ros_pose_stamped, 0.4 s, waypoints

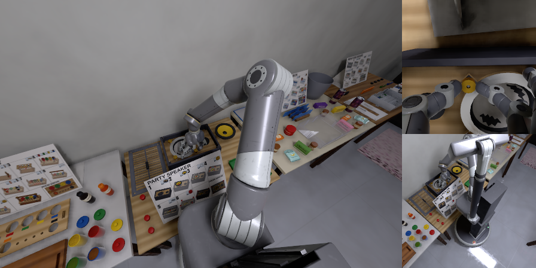R 522 -5 157, 0 -1 -100, 2 100 -1, 21, tips 0 -24 176, 30 94 176, 0 21 178, -30 95 177. Base. Camera 13 132 940, 61 -21 -77, -32 -95 0
pose: {position: {x: 0.5220, y: -0.0052, z: 0.1570}, orientation: {x: -0.010, y: -1.000, z: 0.003, w: 0.002}}
gripper: {position: 0.0214}
thumb: {thumb_x: 0.0000, thumb_y: -0.0237, thumb_z: 0.1756}
index: {index_x: 0.0303, index_y: 0.0945, index_z: 0.1760}
middle: {middle_x: 0.0000, middle_y: 0.0210, middle_z: 0.1779}
ring: {ring_x: -0.0303, ring_y: 0.0947, ring_z: 0.1765}
base: {forward: 0.0000, left: 0.0000, turn_left: 0.000}

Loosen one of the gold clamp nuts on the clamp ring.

pose: {position: {x: 0.5200, y: 0.0413, z: 0.1861}, orientation: {x: -0.083, y: -0.997, z: 0.003, w: 0.001}}
gripper: {position: 0.0289}
thumb: {thumb_x: 0.0000, thumb_y: -0.0275, thumb_z: 0.1752}
index: {index_x: 0.0303, index_y: 0.1095, index_z: 0.1680}
middle: {middle_x: 0.0000, middle_y: 0.0254, middle_z: 0.1775}
ring: {ring_x: -0.0303, ring_y: 0.1101, ring_z: 0.1685}
